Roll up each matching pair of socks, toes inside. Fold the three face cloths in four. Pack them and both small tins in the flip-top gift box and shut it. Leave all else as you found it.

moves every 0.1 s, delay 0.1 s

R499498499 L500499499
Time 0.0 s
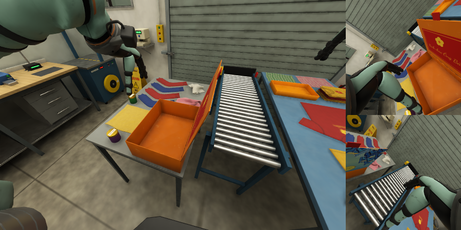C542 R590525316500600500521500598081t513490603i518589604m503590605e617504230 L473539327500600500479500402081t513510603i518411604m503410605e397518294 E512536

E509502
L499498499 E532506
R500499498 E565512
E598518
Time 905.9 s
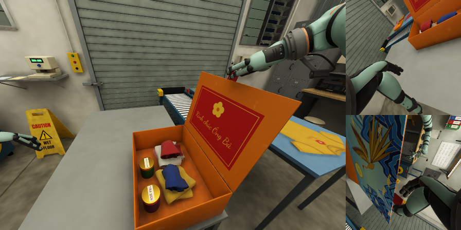C529 R551515345480554582405510470031t513518604i518561605m503562605e616529271 L388574308500600500458500409081t512511603i518411604m503411605e368544216 E491514

R499502505
R499501503
R500500501
hold
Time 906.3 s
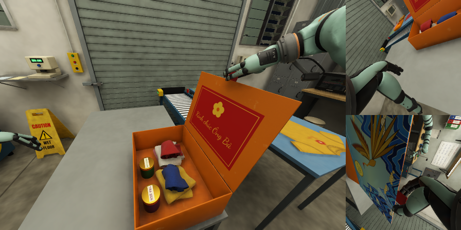C529 R550517348479554581405509470032t513517604i518561605m503562605e615530272 L388574308500600500458500409081t512511603i518411604m503411605e368543216 E491514

hold
Rt500503500i500498500m500497500
Rt500505500i500496500m500495500
Ri500496500m500495500
Rt500504500i500496500m500495500
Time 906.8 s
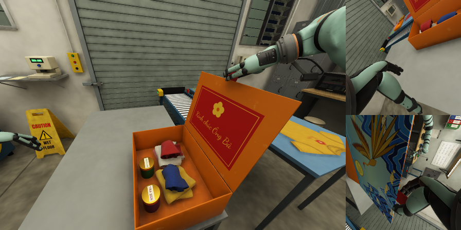C529 R550517348479554581405509470027t513520604i518559605m503559605e615530272 L388574308500600500458500409081t512511603i518411604m503411605e368543216 E491514

Rt500504500i500496500m500495500
Ri500496500
Rt500499500i499500500m500499500
Rt500508498i500495499m500497499
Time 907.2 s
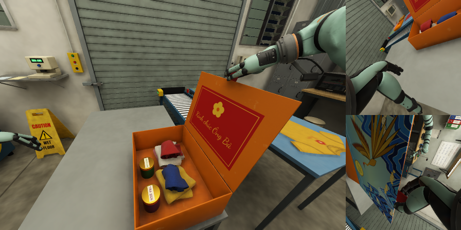C529 R550517348479554581405509470017t513524604i518554605m503553605e615530272 L388574308500600500458500409081t512511603i518411604m503411605e368543216 E491514

Rt500501500i500498500m500499500
Rt500505499i500497499m500498499
Rt501513496i500492497m500495498
Rt500501500i500499500m500499500
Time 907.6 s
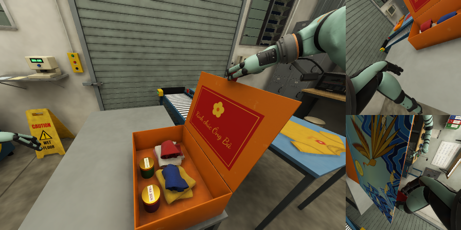C529 R550517348479554581405509470011t513528604i518551605m503551605e615530272 L388574308500600500458500409081t512511603i518411604m503411605e368543216 E491514

Rt500504499i500497500m500499500
R499498498t499492503i500504502m500503502
R499498498500500499500m500503501
R498498498
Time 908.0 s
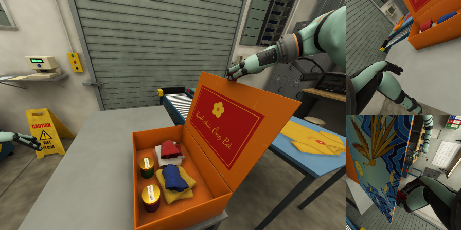C529 R550517348479554581405509470004t513533603i518549604m503549604e615530273 L388574308500600500458500409081t512511603i518411604m503411605e368543216 E491514

R496498498500500499500t500498500i500501500
R494498497501500498500
R493497496501500498500
R491496495501500498500
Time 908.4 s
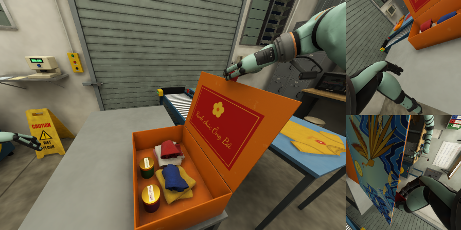C529 R548517348481554582405511470014t512526605i518553606m503552605e614530273 L388574308500600500458500409081t512511603i518411604m503411605e368543216 E491514

R489496495501500497500
R487497495501500496500
R485497494501500496500
R484497493502500496500e492493505
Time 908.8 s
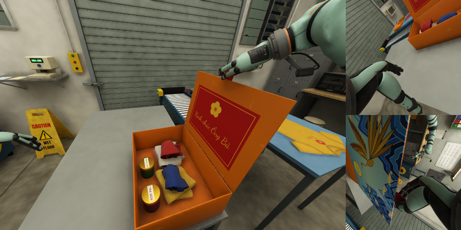C529 R544516347483554582406515470014t512526605i518553605m503552605e612528275 L388574308500600500458500409081t512511603i518411604m503411605e368543216 E491514

R483497493502500496500e491491505
R483498493502500495500
R482498493502500495500
R481499492502500495500
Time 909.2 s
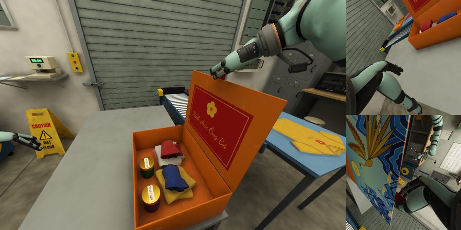C529 R536516344487553584407523471014t512526605i518553605m503552605e608525277 L388574308500600500458500409081t512511603i518411604m503411605e368543216 E491514

R480500492502500494500
R481501493501500494500
R481500492501500495500
R481501492502500495500
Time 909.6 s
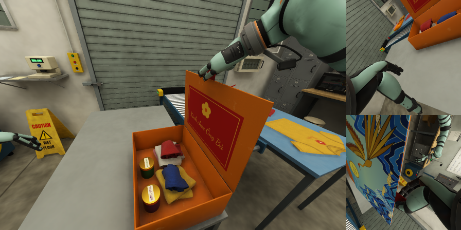C529 R528516342491552585409531472014t512526604i518553605m503552605e603522280 L388574308500600500458500409081t512511603i518411604m503411605e368543216 E491514

R482502493502500495500
R483502493502499495500
R484502493502499495500i500499500
R485503494501500496500
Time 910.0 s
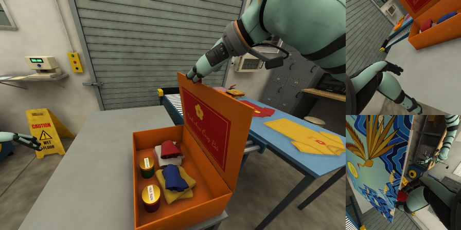C529 R520517339495550586412539473014t512526604i518553606m503552605e598519283 L388574308500600500458500409081t512511603i518411604m503411605e368543216 E491514

R487503494501500496500
R490502495501500497500
R492501496501500498500
R496500497
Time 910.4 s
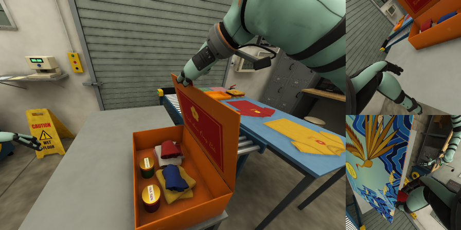C529 R513519337499549587415546473014t512526604i518552606m503552605e593517285 L388574308500600500458500409081t512511603i518411604m503411605e368543216 E491514

hold
hold
hold
hold
R498500498501500499500
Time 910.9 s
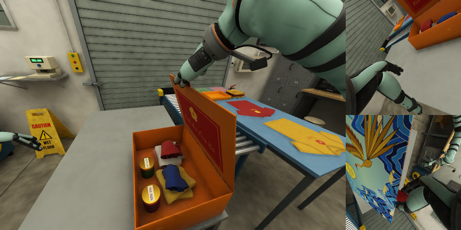C529 R511519336499548588416547473014t512526604i518552606m503552605e592517286 L388574308500600500458500409081t512511603i518411604m503411605e368543216 E491514

R494501496501500498500
R490503495501500497500
R486505494501500496500
R483506494502500495500
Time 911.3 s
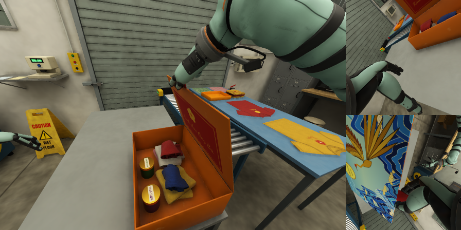C529 R508520335500547588417550474014t512526604i518552606m503552605e589516286 L388574308500600500458500409081t512511603i518411604m503411605e368543216 E491514

R482507493502500494500
R481509492502500493500
R479511492502500493500
R479512492502500493500
